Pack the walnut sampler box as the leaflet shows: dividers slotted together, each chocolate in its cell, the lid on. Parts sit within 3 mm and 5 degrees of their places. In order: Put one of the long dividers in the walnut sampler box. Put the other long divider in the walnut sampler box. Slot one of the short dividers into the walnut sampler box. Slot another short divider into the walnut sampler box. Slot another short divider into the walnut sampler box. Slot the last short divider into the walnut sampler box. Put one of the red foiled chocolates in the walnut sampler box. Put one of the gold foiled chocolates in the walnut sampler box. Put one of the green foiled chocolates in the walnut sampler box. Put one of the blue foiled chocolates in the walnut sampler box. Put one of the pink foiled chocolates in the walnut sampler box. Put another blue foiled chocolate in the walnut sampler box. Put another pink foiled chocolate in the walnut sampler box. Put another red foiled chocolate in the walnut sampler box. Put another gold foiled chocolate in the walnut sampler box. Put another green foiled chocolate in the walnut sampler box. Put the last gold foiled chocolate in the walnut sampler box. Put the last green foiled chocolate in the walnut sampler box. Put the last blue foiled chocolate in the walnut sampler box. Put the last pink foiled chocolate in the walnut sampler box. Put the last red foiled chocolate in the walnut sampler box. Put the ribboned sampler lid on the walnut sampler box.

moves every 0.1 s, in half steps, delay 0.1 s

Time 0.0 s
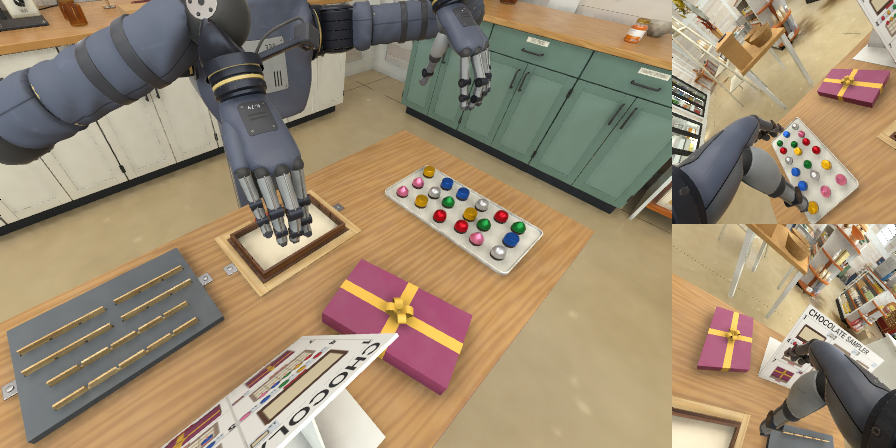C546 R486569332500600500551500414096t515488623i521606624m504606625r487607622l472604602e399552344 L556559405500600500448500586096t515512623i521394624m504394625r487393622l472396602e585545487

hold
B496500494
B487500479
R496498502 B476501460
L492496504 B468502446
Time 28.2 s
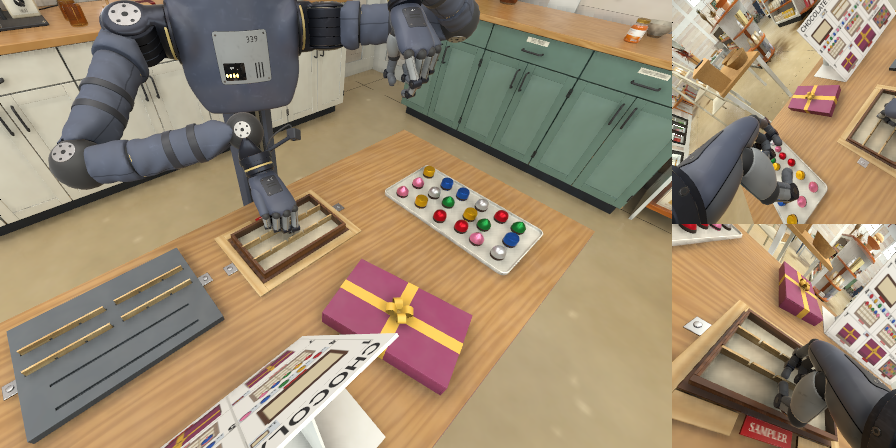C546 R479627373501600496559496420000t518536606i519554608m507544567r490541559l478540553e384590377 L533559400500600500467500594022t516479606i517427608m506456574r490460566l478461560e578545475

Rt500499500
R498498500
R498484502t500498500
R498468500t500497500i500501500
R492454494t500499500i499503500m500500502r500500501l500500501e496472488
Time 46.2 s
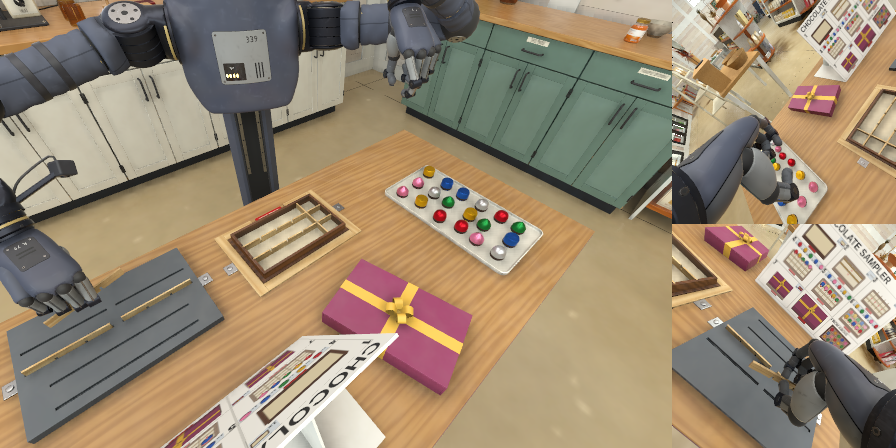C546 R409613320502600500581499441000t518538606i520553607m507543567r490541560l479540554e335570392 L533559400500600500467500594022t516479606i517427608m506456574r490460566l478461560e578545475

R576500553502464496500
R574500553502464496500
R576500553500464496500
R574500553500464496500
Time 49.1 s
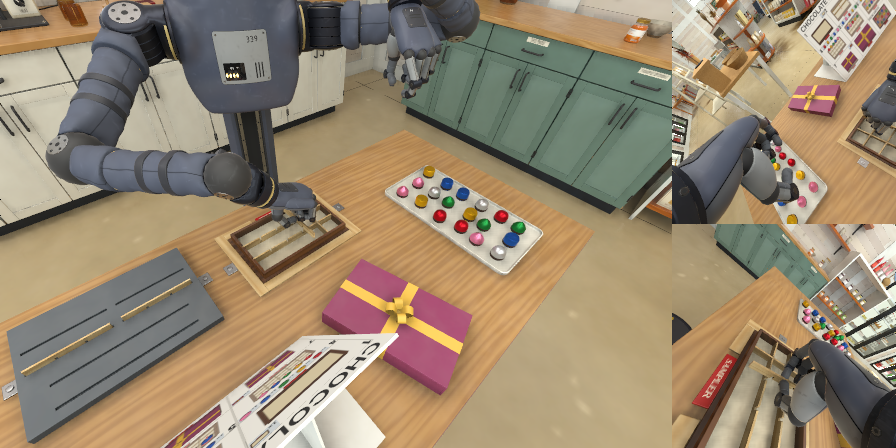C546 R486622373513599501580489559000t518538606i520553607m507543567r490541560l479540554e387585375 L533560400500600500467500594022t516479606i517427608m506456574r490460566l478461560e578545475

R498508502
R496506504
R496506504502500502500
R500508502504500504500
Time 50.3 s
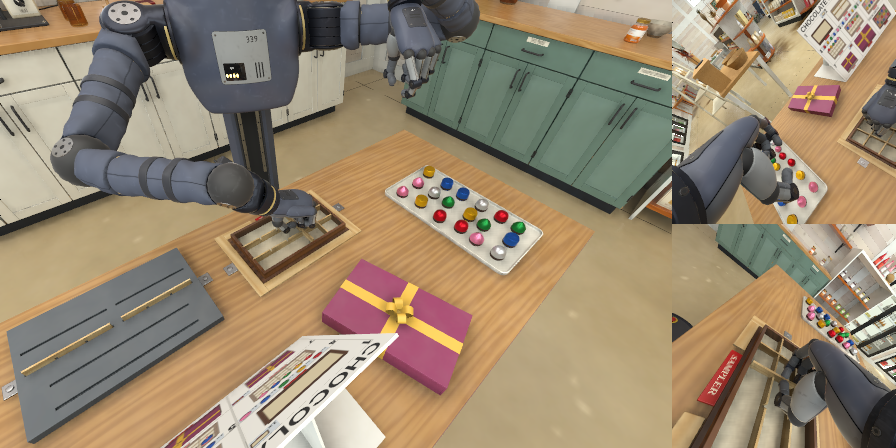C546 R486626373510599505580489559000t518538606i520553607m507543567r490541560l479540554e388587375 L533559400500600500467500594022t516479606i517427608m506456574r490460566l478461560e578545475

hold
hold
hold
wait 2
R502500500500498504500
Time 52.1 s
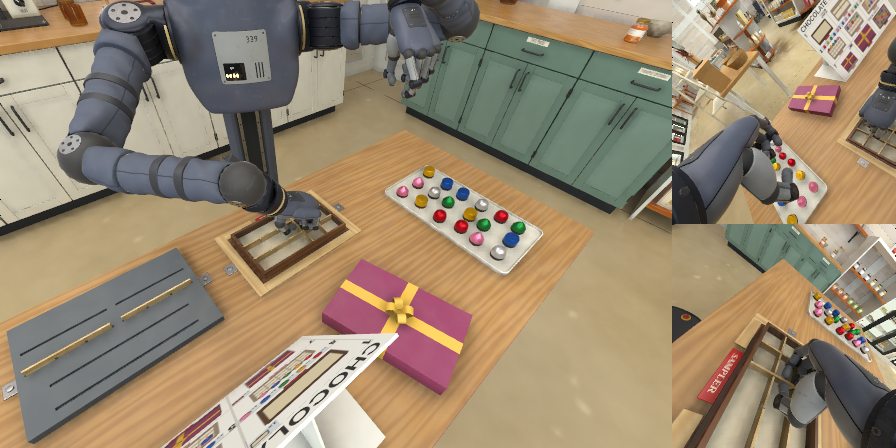C546 R486627373501600503579497561000t518535606i519558607m507543570r490540562l478539557e393585374 L533559400500600500467500594022t516479606i517427608m506456574r490460566l478461560e578545475

R498466498500502500500t500499500i500501500m500500502l501500502
R488450490500508500500i500501500m500501502r500500502
R476444482500516500500r500500502e466470490
R464450470500526500500t500499501l500500501e450470492
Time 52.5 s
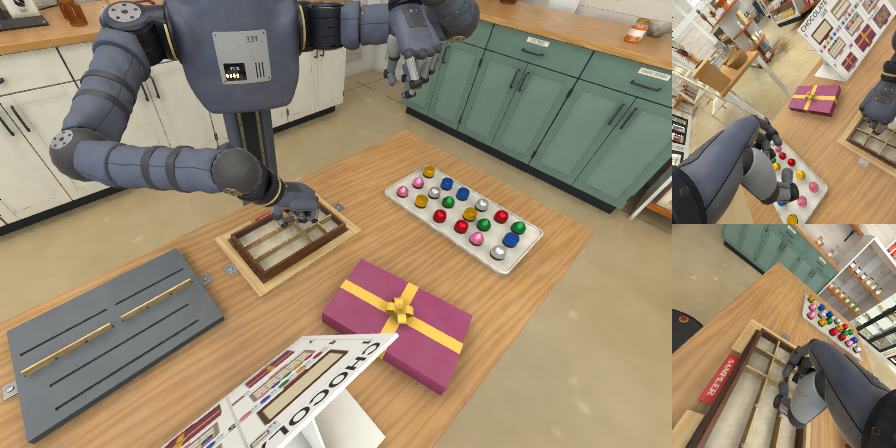C546 R485619372501600503581497558001t518535606i519559608m507543574r490540565l479539559e391582374 L533560400500600500467500594022t516479606i517427608m506456574r490460566l478461560e578545475

R454462462500534500500r500501501
R450480458500538500500
R448492458500538502500
R450498458500538502500
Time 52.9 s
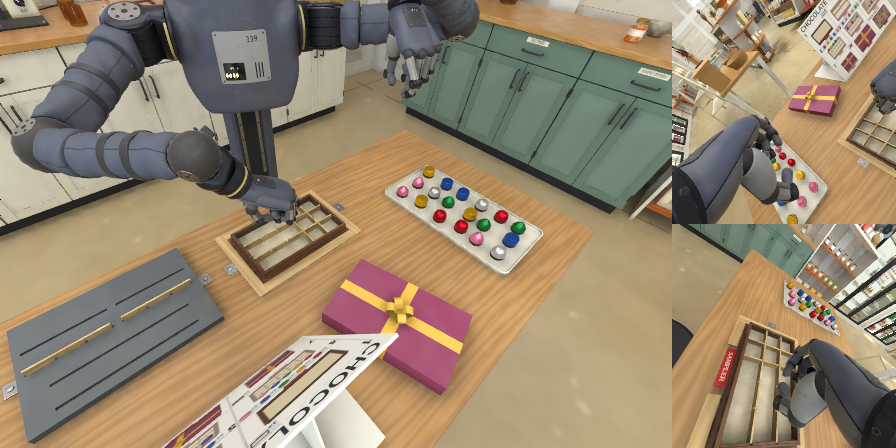C546 R475613364502600502593497536003t518534607i519559608m507544574r490540566l479539560e379578373 L533559400500600500467500594022t516479606i517427608m506456574r490460566l478461560e578545475

R450500458500538502500
R450500458500536500500
R450500458500536500500
R450502460500538502500e448488514
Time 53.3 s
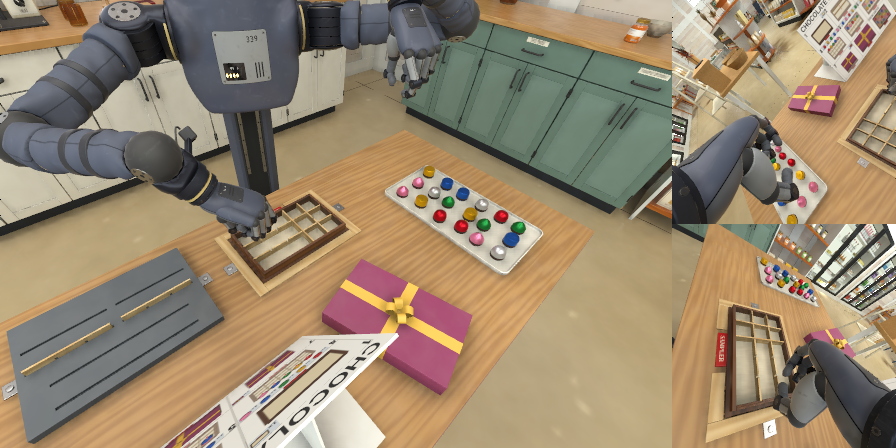C546 R464612355502600502600498509003t518534607i519559608m507544574r490540566l479539560e367577375 L533559400500600500467500594022t516479606i517427608m506456574r490460566l478461560e578545475

R450500458498538502500e452484514
R450500458498538502500
R450500458500538502500
R450500460500536500500
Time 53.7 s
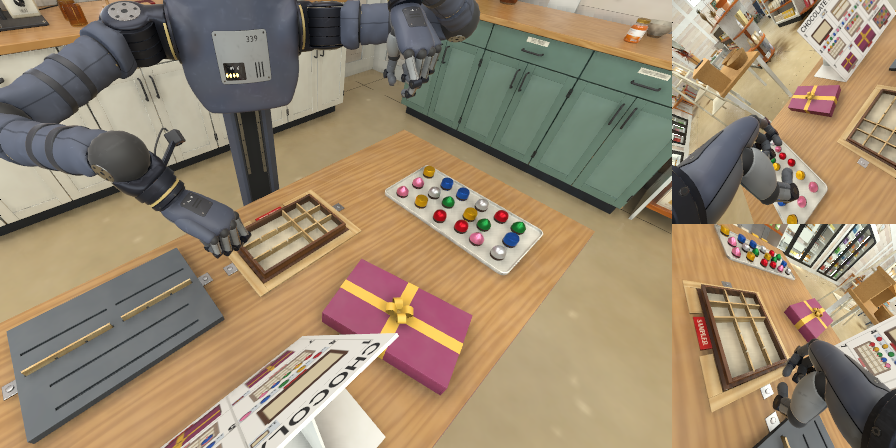C546 R453613346501600501598499481003t518534607i519559608m507544574r490540566l479539560e357574378 L533559400500600500467500594022t516479606i517427608m506456574r490460566l478461560e578545475

R450498458500536500500
R450500458500538502500
R450500458498538502500
R450500458498538502500
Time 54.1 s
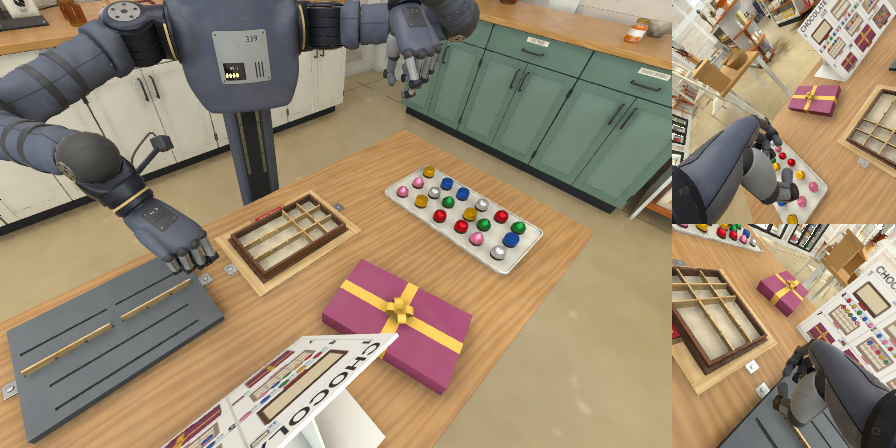C546 R442612337501600501589500455003t518534607i519559608m507544574r490540566l479539560e350573382 L533559400500600500467500594022t516479606i517427608m506456574r490460566l478461560e578545475

R450502458500538502500
R450514460500536502500
R454526462498534500500
R466534472498526500500
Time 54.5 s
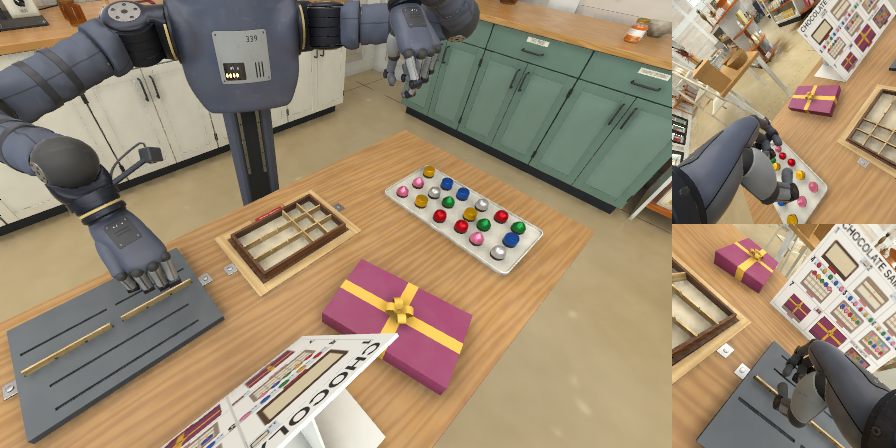C546 R432614329500600500574500432003t518534607i519559608m507544574r490540566l479539560e345572385 L533559400500600500467500594022t516479606i517427608m506456574r490460566l478461560e578545475

R480536484500514502500e492504506
R492524494500506502500
hold
hold
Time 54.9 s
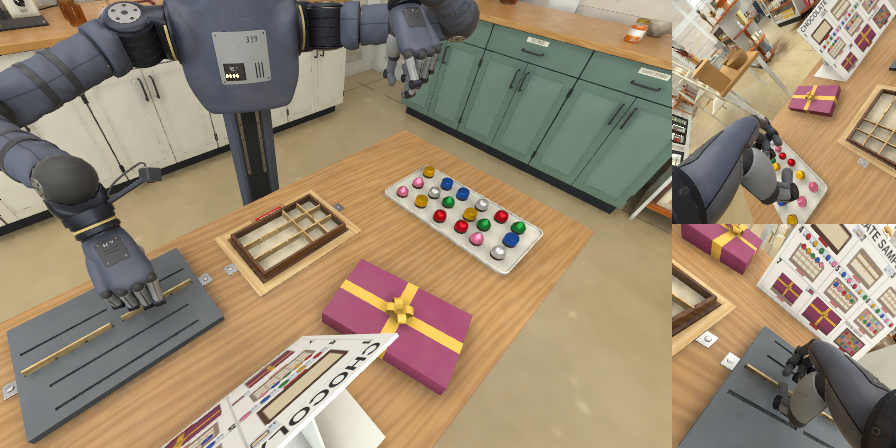C546 R428620325500600500566500425003t518534607i519559608m507544574r490540566l479539560e344573386 L533559400500600500467500594022t516479606i517427608m506456574r490460566l478461560e578545475

hold
R500500500
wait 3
R500508500
R500518500
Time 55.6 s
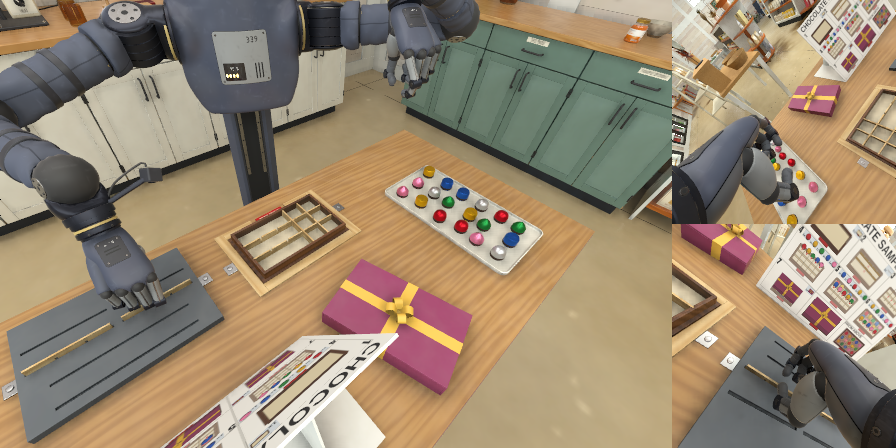C546 R428620325500600500566500425003t518534607i519559608m507544574r490540566l479539560e344573386 L533559400500600500467500594022t516479606i517427608m506456574r490460566l478461560e578545475

R500522500
R500520500
R500518500
R500516500
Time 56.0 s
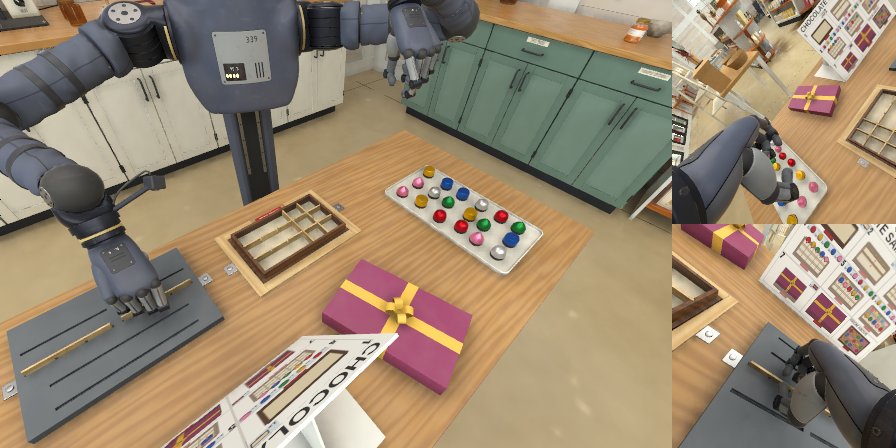C546 R428625325500600500566500425003t518534607i519559608m507544574r490540566l479539560e344575386 L533559400500600500467500594022t516479606i517427608m506456574r490460566l478461560e578545475

hold
hold
hold
Rt500505500i500495500
hold
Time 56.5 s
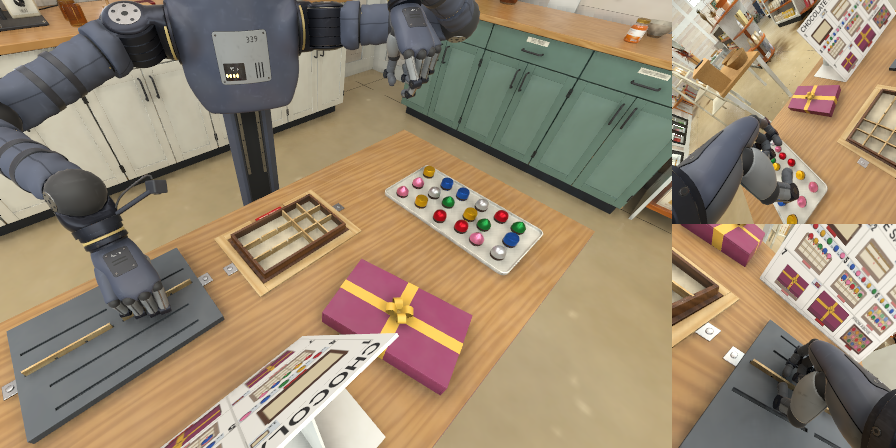C546 R428626325500600500566500425002t518534607i519559608m507544574r490540566l479539560e344576386 L533559400500600500467500594022t516479606i517427608m506456574r490460566l478461560e578545475

hold
Ri501495500
Rt500497499i500499499
Rt500500498i500498498m500500498r500500498l500500499
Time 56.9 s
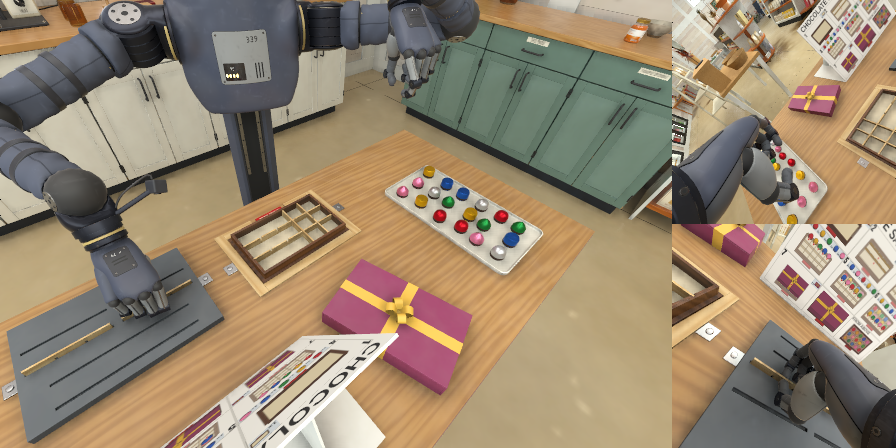C546 R428626325500600500566500425000t518538607i519554608m507544574r490540566l479539560e344576386 L533559400500600500467500594022t516479606i517427608m506456574r490460566l478461560e578545475

Rm500500497r500500497l500500497
Rt500503499i500497499m500500497
Rm500500497r500500497l501500497
Rm500500497r500500497l501501498
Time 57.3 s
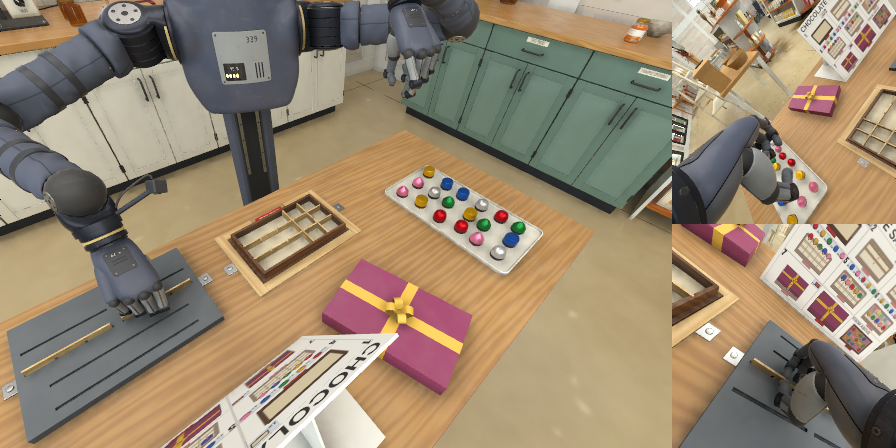C546 R428626325500600500566500425000t518538606i519553607m507544571r490540563l478539557e344576386 L533559400500600500467500594022t516479606i517427608m506456574r490460566l478461560e578545475

Rm500500497l500501498
R500496500m500500497r499501498l500501498
R500490500
R500480500
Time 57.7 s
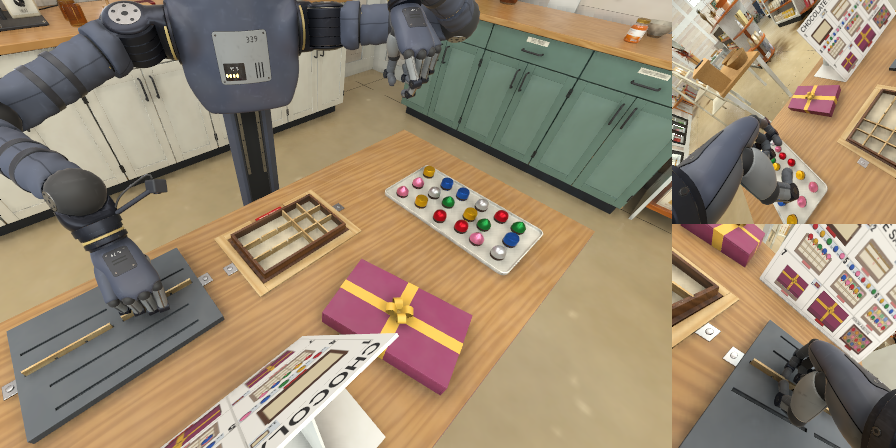C546 R428626325500600500566500425000t518538606i519553607m507544567r490541560l479541554e344576386 L533559400500600500467500594022t516479606i517427608m506456574r490460566l478461560e578545475

R500472502
R504464504500496500500
R510456510500490498500
R520458518500482498500
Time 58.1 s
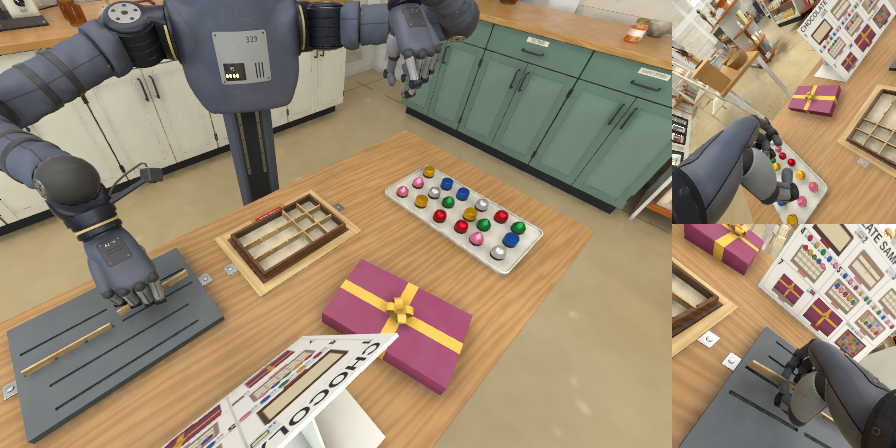C546 R429619326500600500568500427000t518538606i519553607m507544567r490541560l479541554e344574386 L533559400500600500467500594022t516479606i517427608m506456574r490460566l478461560e578545475

R532466528500472498500
R542478534500466498500
R544490536500462496500
R544498536500462496500
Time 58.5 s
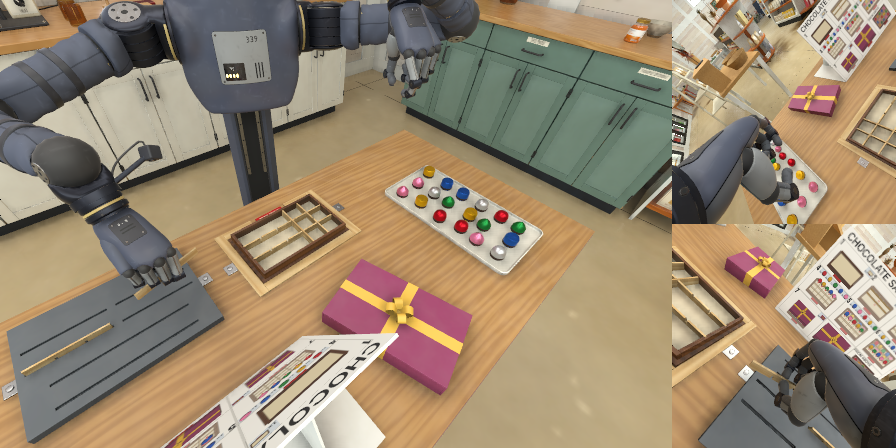C546 R436613332502600500582499442000t518538606i519553607m507544567r490541560l479541554e345572385 L533559400500600500467500594022t516479606i517427608m506456574r490460566l478461560e578545475

R542500538500462496500
R544500538502464496500e522504488
R544500536502464496500e524500486
R544500536500462496500e528506486
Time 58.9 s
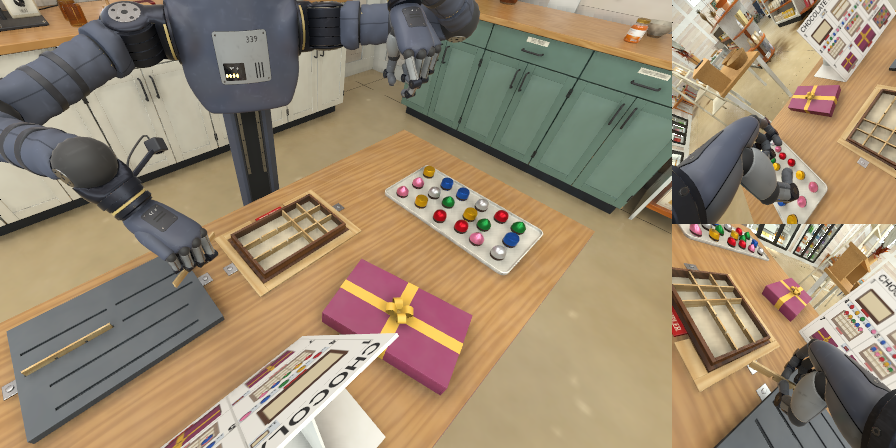C546 R445613340504600501594496467000t518538606i519553607m507544567r490541560l479541554e349574382 L533559400500600500467500594022t516479606i517427608m506456574r490460566l478461560e578545475

R544500538500462496500
R544500538500462496500
R542500536500464496500
R544500536500464496500
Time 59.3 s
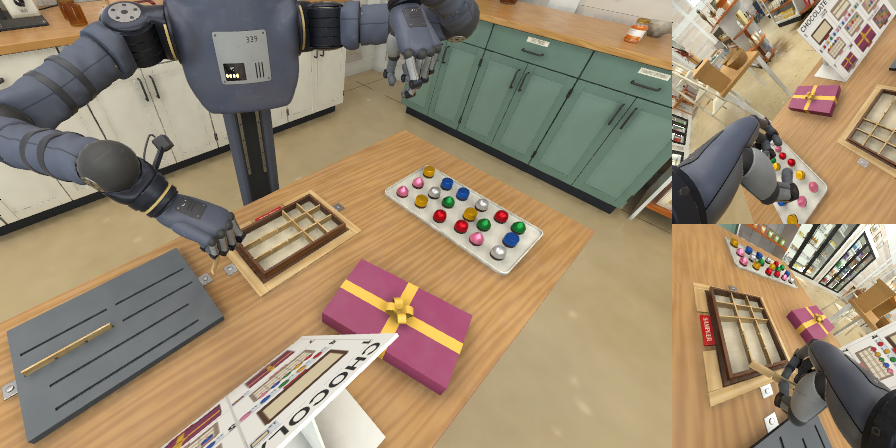C546 R455613348507600502600494495000t518538606i519553607m507544567r490541560l479541554e356575379 L533559400500600500467500594022t516479606i517427608m506456574r490460566l478461560e578545475

R544500536500462498500
R544500536500462498500
R544500536500464496500
R544500538500464496500
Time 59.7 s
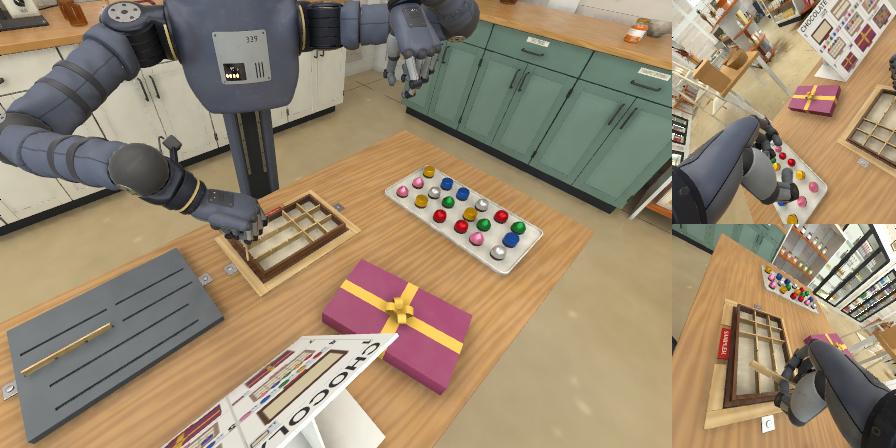C546 R464613355508600504597492522000t518538606i519553607m507544567r490541560l479541554e365578376 L533559400500600500467500594022t516479606i517427608m506456574r490460566l478461560e578545475

R542500538500462496500
R542506536500462496500e552504490
R542518534500464498500
R536528528500472498500
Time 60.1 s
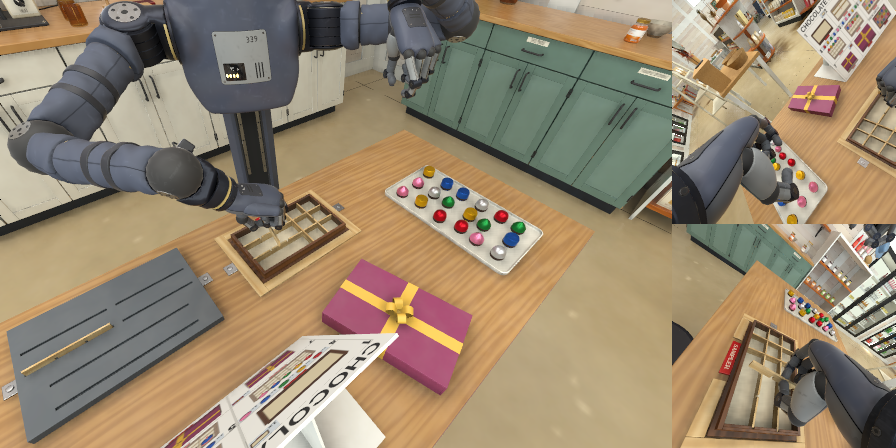C546 R474614363509599506587489548000t518538606i519553607m507544567r490541560l479541554e376580374 L533559400500600500467500594022t516479606i517427608m506456574r490460566l478461560e578545475

R524536520500480498500
R510532510
R502516504500496500500
hold
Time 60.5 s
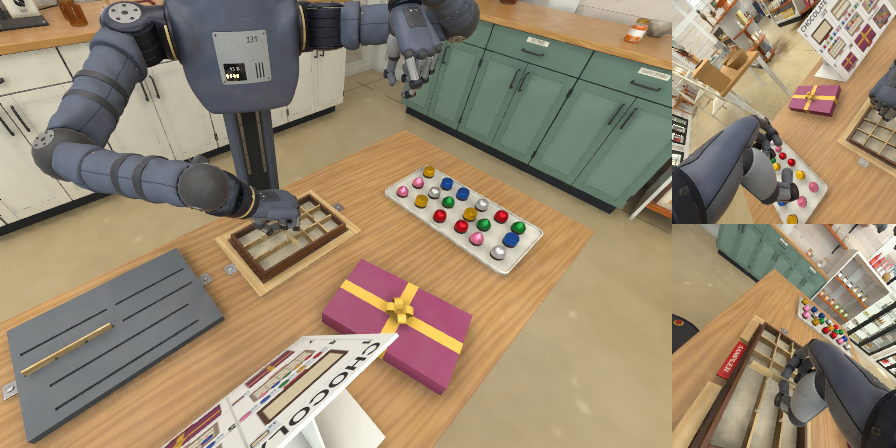C546 R478621367509599507580488558000t518538606i519553607m507544567r490541560l479541554e383583374 L533559400500600500467500594022t516479606i517427608m506456574r490460566l478461560e578545475

hold
hold
R500500500
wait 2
R502502498494498496500
R504506498488496492500
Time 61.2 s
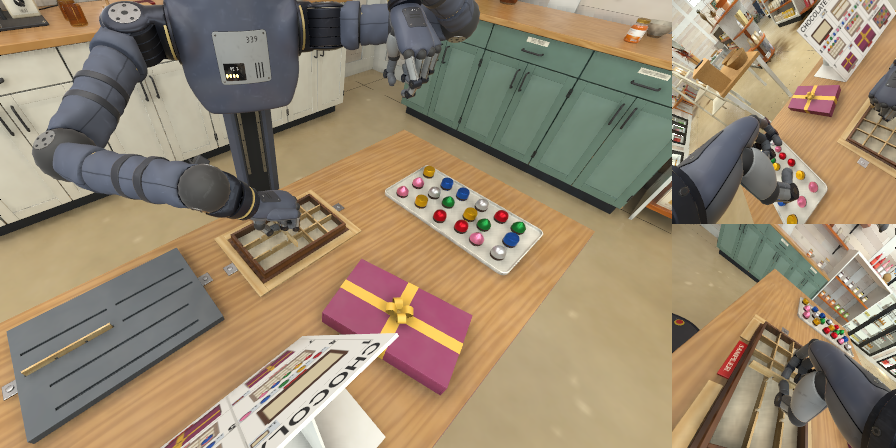C546 R478621367509599507580488559000t518538606i519553607m507544567r490541560l479541554e384583374 L533559400500600500467500594022t516479606i517427608m506456574r490460566l478461560e578545475

R502510498
R498510500496500498500
R496508502
R496504506500500500500
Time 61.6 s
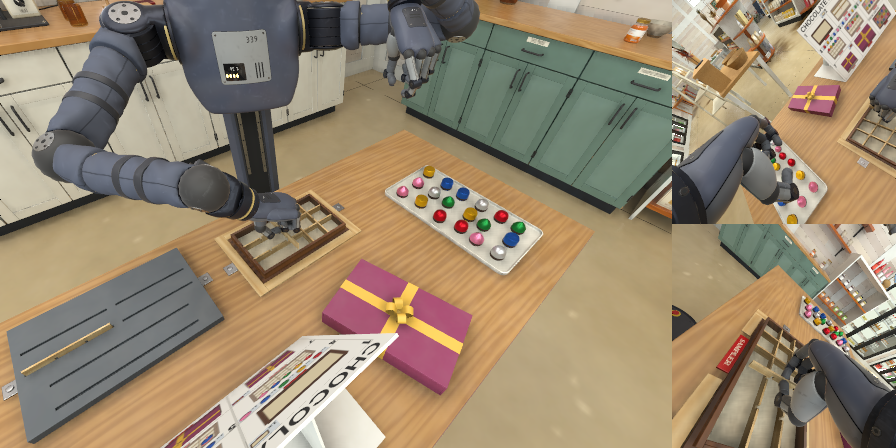C546 R479622366513599502579489561000t518538606i519553607m507544567r490541560l479541554e382584375 L533559400500600500467500594022t516479606i517427608m506456574r490460566l478461560e578545475

R498504504502500502500
R500506502504500504500
R502510500504500504500
R504510500504500502500
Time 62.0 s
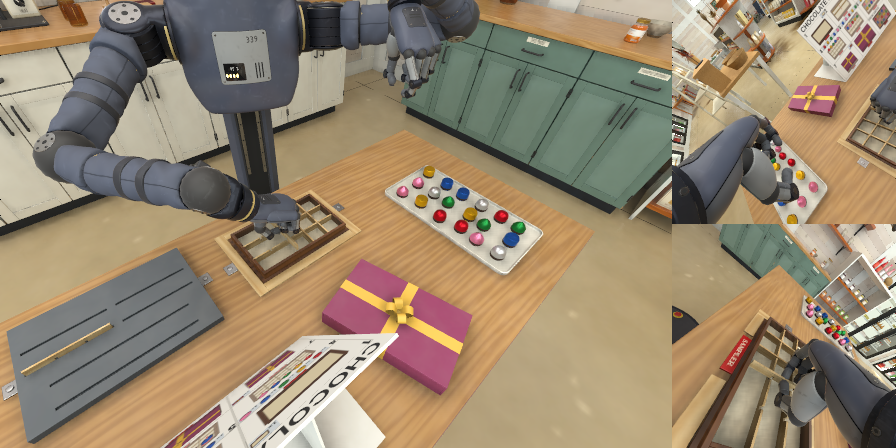C546 R478624367511599503579489560000t518538606i519553607m507544567r490541560l479541554e382585375 L533559400500600500467500594022t516479606i517427608m506456574r490460566l478461560e578545475

R502508500504500502500
R500506498
R498504498
R498502496500500502500
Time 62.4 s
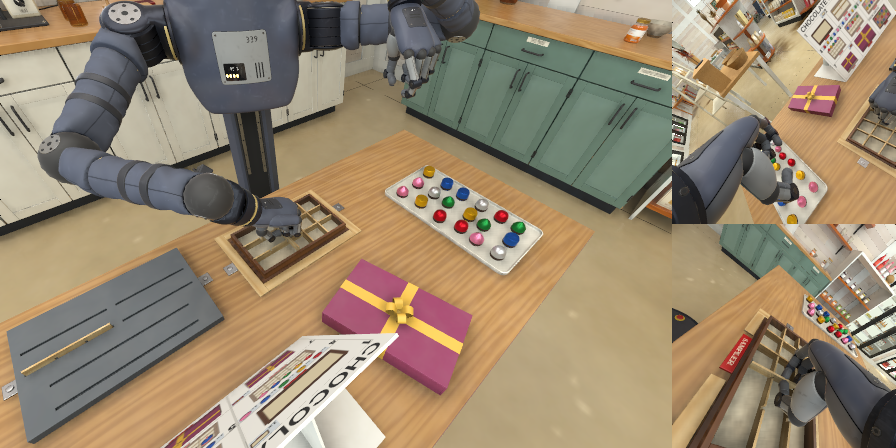C546 R479626367510599506579489560000t518538606i519553607m507544567r490541560l479541554e384586375 L533559400500600500467500594022t516479606i517427608m506456574r490460566l478461560e578545475

R498504498
R500506500
R500506500
hold
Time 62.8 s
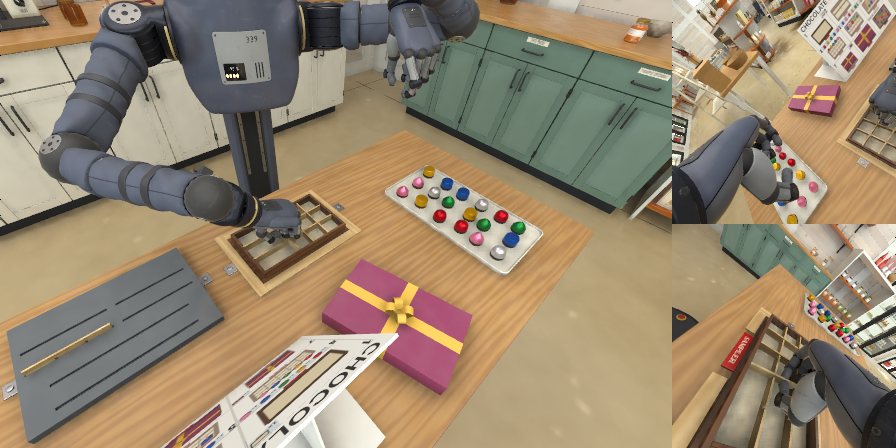C546 R478626367509599506579490560000t518538606i519553607m507544567r490541560l479541554e384586375 L533559400500600500467500594022t516479606i517427608m506456574r490460566l478461560e578545475

hold
hold
hold
R500502500500498504500
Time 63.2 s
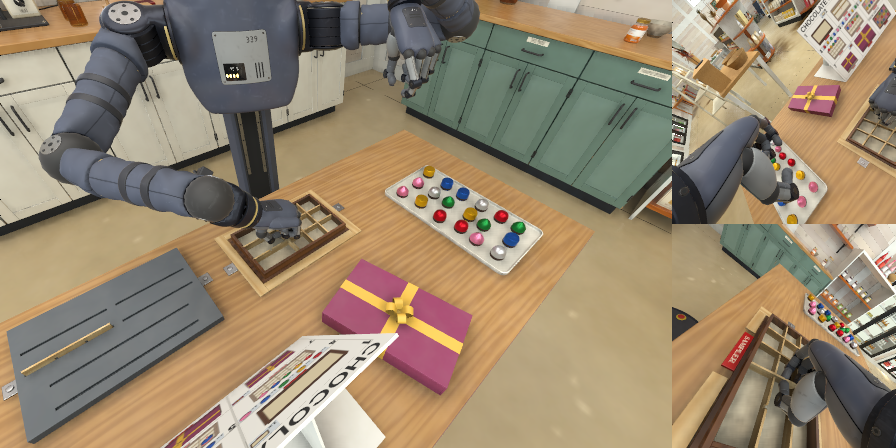C546 R478627367509599505579490560000t518538606i519553607m507544567r490541560l479541554e384586375 L533559400500600500467500594022t516479606i517427608m506456574r490460566l478461560e578545475

R500502500500498508500
R502500500498498510500
R502500500498498510500r500501499
R502500500498500506500t500501500i500499500r500500499
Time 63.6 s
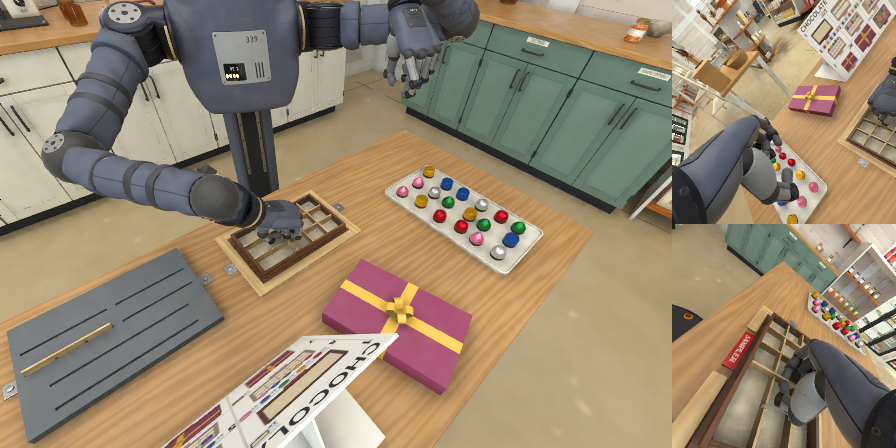C546 R478627367503600505579495561000t518538606i519553607m507544567r490541560l479541554e386585374 L533559400500600500467500594022t516479606i517427608m506456574r490460566l478461560e578545475

Rt500499500i500501500r500500501
Rt500498500i500502500r500500501
R500500500t500497500i500503500
hold
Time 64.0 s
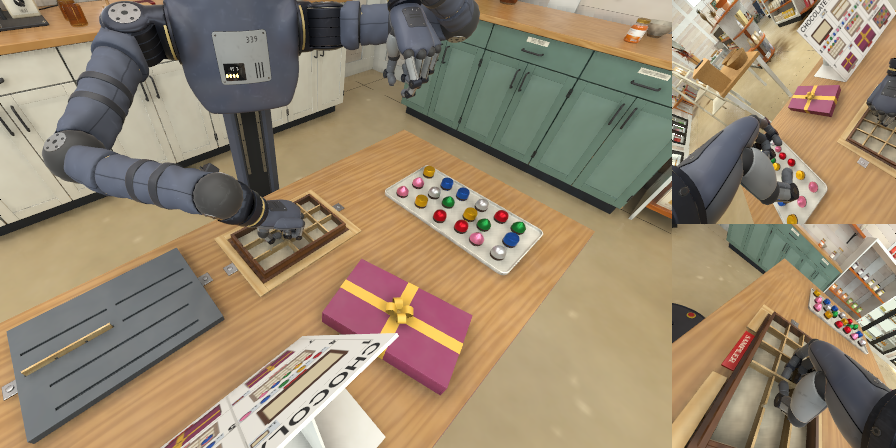C546 R478627367502600504579496561000t518536606i519554607m507544567r490541560l479541554e387584374 L533559400500600500467500594022t516479606i517427608m506456574r490460566l478461560e578545475

Rt500499500i499503500m500500502r500499502l500500502
R500498502t500501500m500499505r500499503l500498503
R500490502m500500502r500499503
R500482500t500499500i500502500m499500502r500500502l501499503
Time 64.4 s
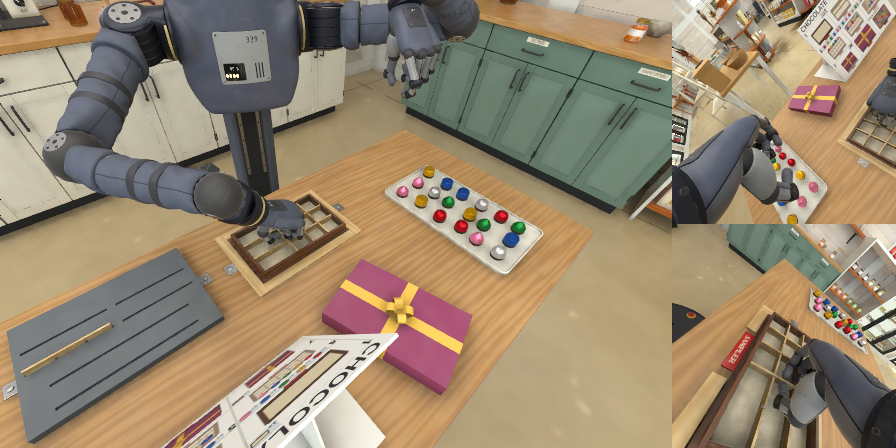C546 R478627367501600504579496561000t518535606i518557607m507543570r490540562l478539556e387584374 L533559400500600500467500594022t516479606i517427608m506456574r490460566l478461560e578545475

R500476500t500499500m499500502r500500502
R502474504m500499503r500500502e502482494
R514480514498496502500m500500502r500500502l500500502
R524488524496492502500m500500502
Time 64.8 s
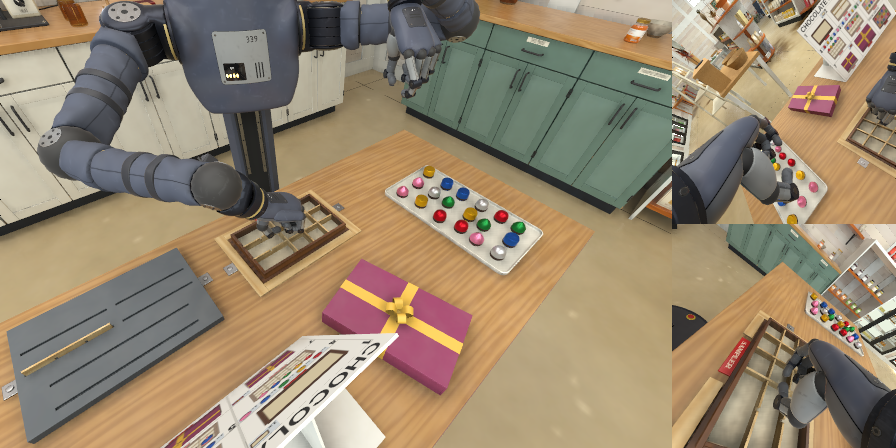C546 R479622367501600504579496561002t518535606i519559607m506543572r490540565l479539558e387582373 L533559400500600500467500594022t516479606i517427608m506456574r490460566l478461560e578545475

R530496530494492502500l500500501
R528502528494492502500
R520510518
R508516508
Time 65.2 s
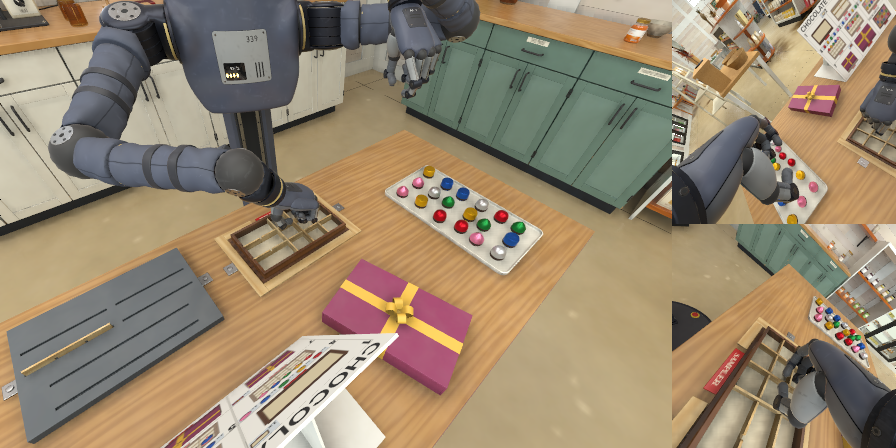C546 R485621373500600500575500566002t518534606i519559607m506543574r490540566l479539560e393580373 L533560400500600500467500594022t516479606i517427608m506456574r490460566l478461560e578545475

R502520502
R500518500
R500516500
R500512500
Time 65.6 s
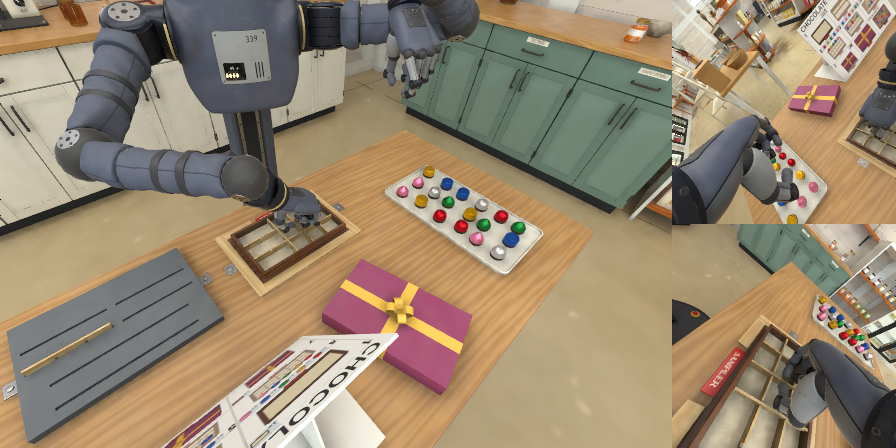C546 R485625373500600500575500566002t518534606i519559607m506543574r490540566l479539560e394582374 L533559400500600500467500594022t516479606i517427608m506456574r490460566l478461560e578545475

hold
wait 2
R498500500
R496500498
R496500496
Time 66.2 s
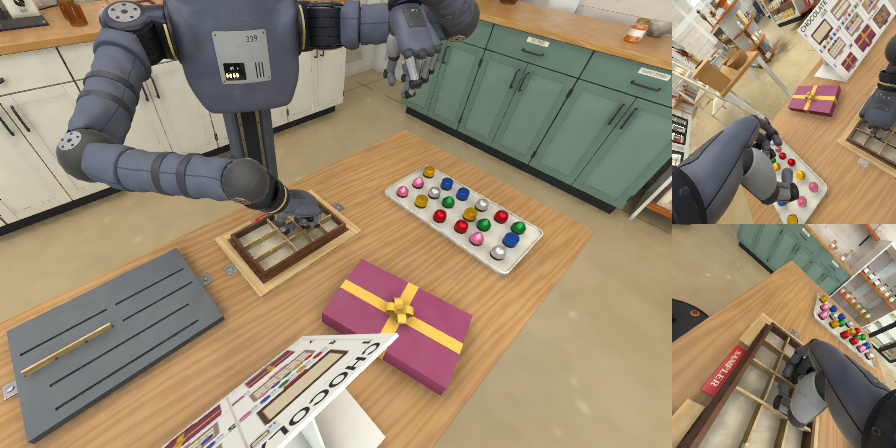C546 R485626373500600500575500566002t518534606i519559607m506543574r490540566l479539560e394583374 L533559400500600500467500594022t516479606i517427608m506456574r490460566l478461560e578545475

R496500496
hold
R496502498
Rt500499501
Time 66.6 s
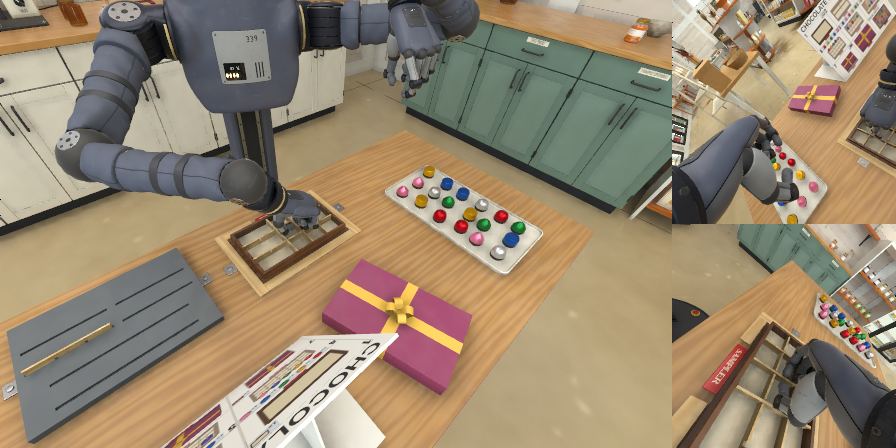C546 R485626373500600500575500566001t518535606i519559607m506543574r490540566l479539560e393583374 L533559400500600500467500594022t516479606i517427608m506456574r490460566l478461560e578545475

hold
R502502502
R506502504t500498501
hold
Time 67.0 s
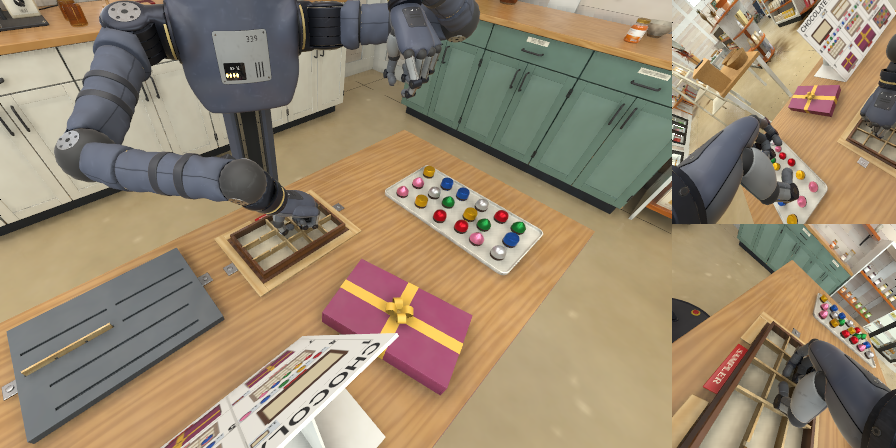C546 R485626373500600500575500566001t518535606i519559607m506543574r490540566l479539560e393583374 L533559400500600500467500594022t516479606i517427608m506456574r490460566l478461560e578545475

R502500502
hold
Rt500501500
R500496500
R500484500
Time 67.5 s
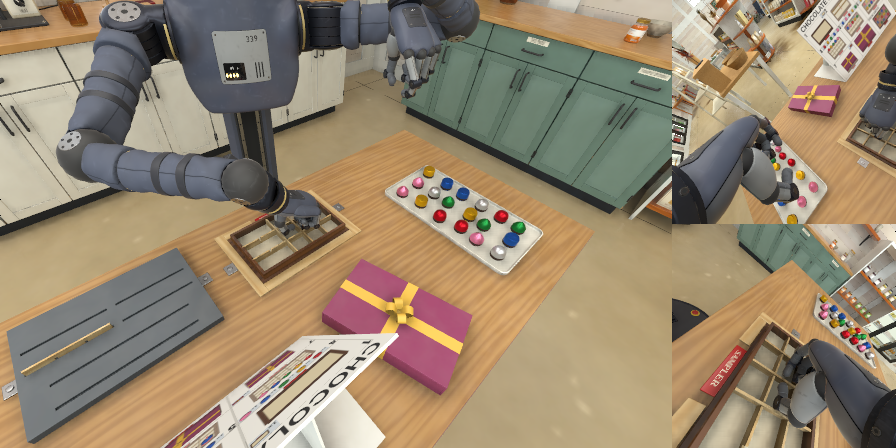C546 R485627373500600500575500566002t518534607i519559607m506543574r490540566l479539560e394583374 L533559400500600500467500594022t516479606i517427608m506456574r490460566l478461560e578545475

R498468500
R490452492500506500500e486472490
R478444482500512500500
R458450466500522500500
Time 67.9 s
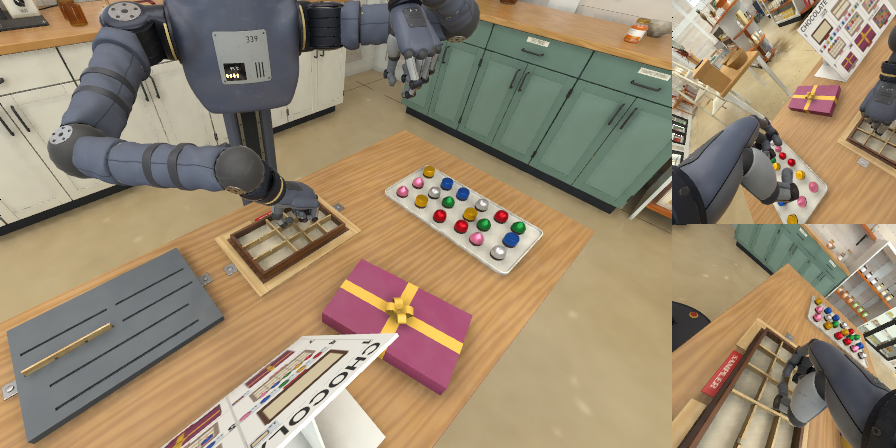C546 R484619372500600500577500564001t518535607i519559607m506543574r490540566l479539560e393580373 L533560400500600500467500594022t516479606i517427608m506456574r490460566l478461560e578545475

R442464451500532500500
R434482443500536500500
R432492443500536500500
R432500443500536500500
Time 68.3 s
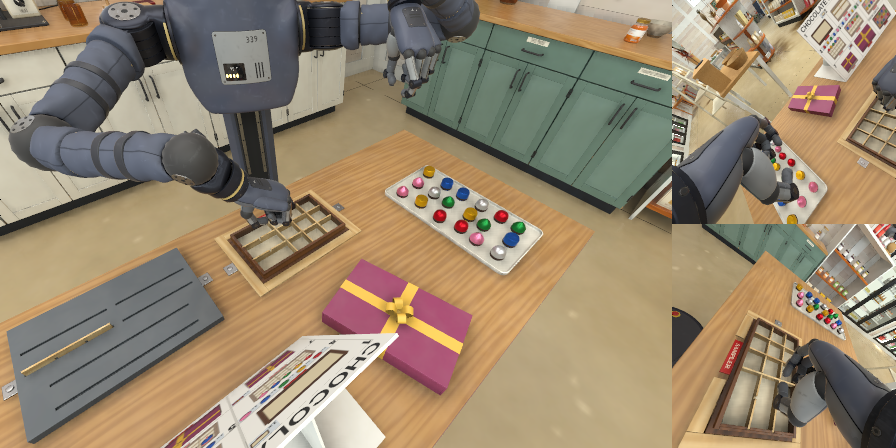C546 R472612362500600500589500545001t518535607i519559607m506543574r490540566l479539560e380576372 L533559400500600500467500594022t516479606i517427608m506456574r490460566l478461560e578545475

R432500443500538500500e430490515
R432500445500538500500e434490517
R432500443500536500500e438490519
R434502443500536500500
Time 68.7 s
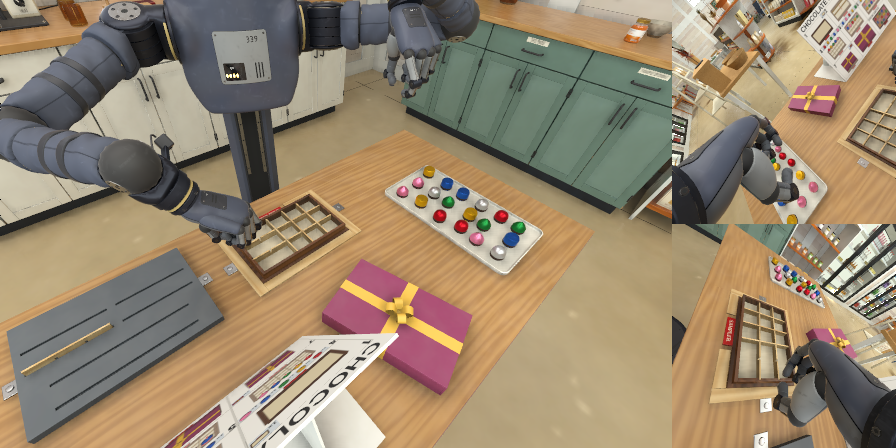C546 R457612349500600500598500519001t518535607i519559607m506543574r490540566l479539560e365575375 L533559400500600500467500594022t516479606i517427608m506456574r490460566l478461560e578545475

R434500443500536500500
R434500443500536500500
R432500443500538502500
R432500443500538500500
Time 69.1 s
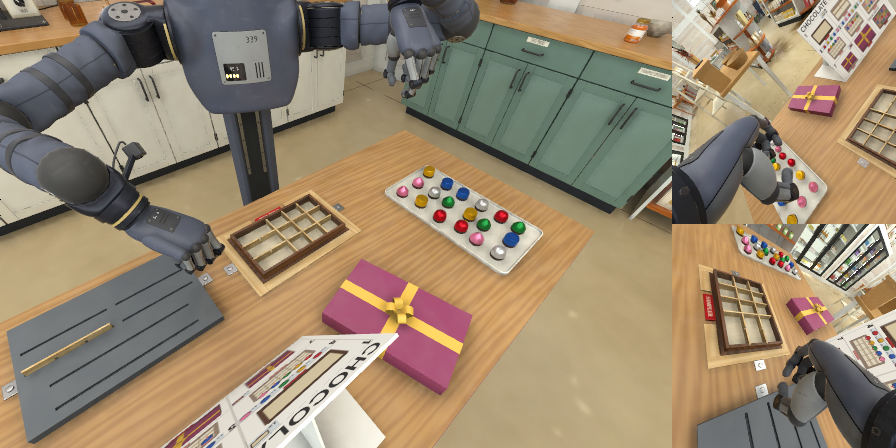C546 R443613337500600500600500492001t518535607i519559607m506543574r490540566l479539560e354573379 L533559400500600500467500594022t516479606i517427608m506456574r490460566l478461560e578545475

R432500443500536500500
R432500443500536500500e468486516
R432498443498538500500
R432500443498538502500
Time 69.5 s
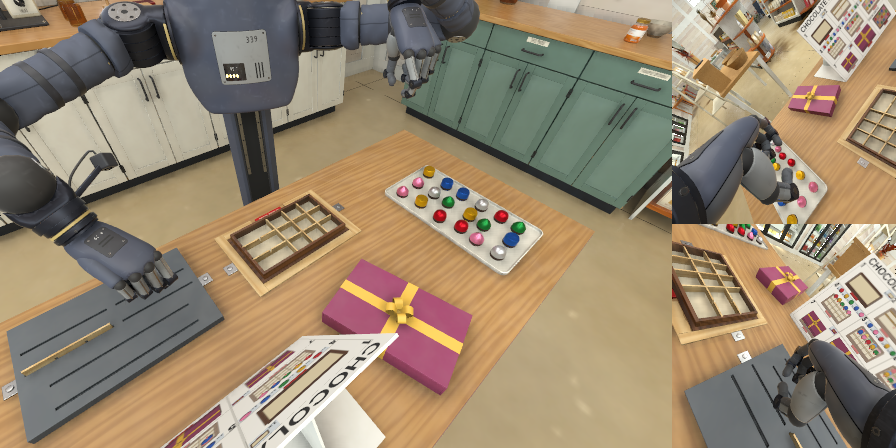C546 R428612325501600501594500465001t518535607i519559607m506543574r490540566l479539560e347572383 L533559400500600500467500594022t516479606i517427608m506456574r490460566l478461560e578545475

R434500443500536502500
R434500443500536500500
R434502443500536500500
R436514447500536500500
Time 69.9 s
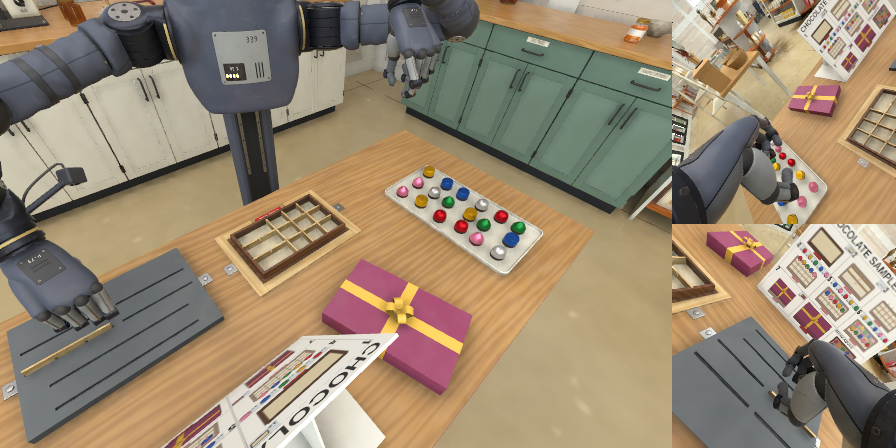C546 R414613312500600500581500441001t518535607i519559607m506543574r490540566l479539560e343570386 L533559400500600500467500594022t516479606i517427608m506456574r490460566l478461560e578545475

R442526453498532500500
R460536466498522502500
R478536482500512502500
R492522492
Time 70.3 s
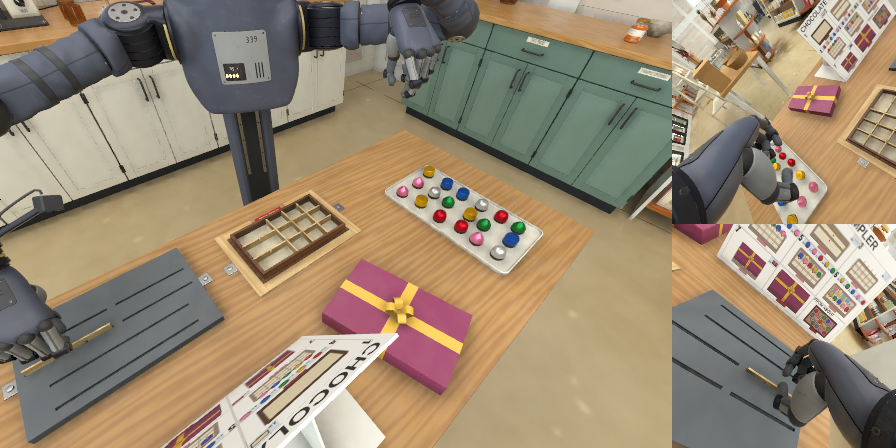C546 R403618303500600500567500426001t518535607i519559607m506543574r490540566l479539560e342571387 L533559400500600500467500594022t516479606i517427608m506456574r490460566l478461560e578545475

hold
R500500500498500500500
R500500502
hold
